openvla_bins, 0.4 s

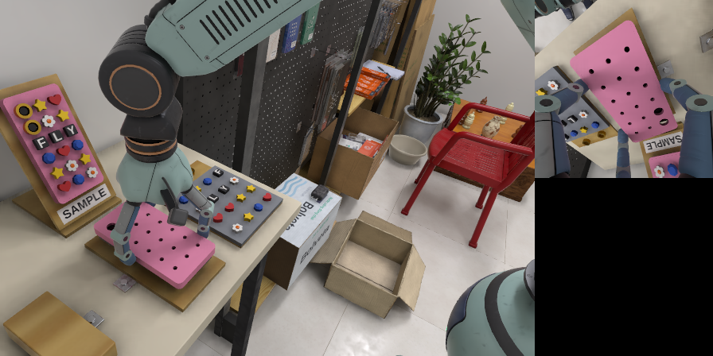R -159 73 554, -12 74 67, -99 -10 -7, 105, tips 0 -62 147, 55 30 146, -51 28 147. Base. Camera 464, 15 -79 -60

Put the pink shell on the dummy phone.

127 134 133 116 126 127 162 128 128 128 129 127 129 126 126 128 128 128 128
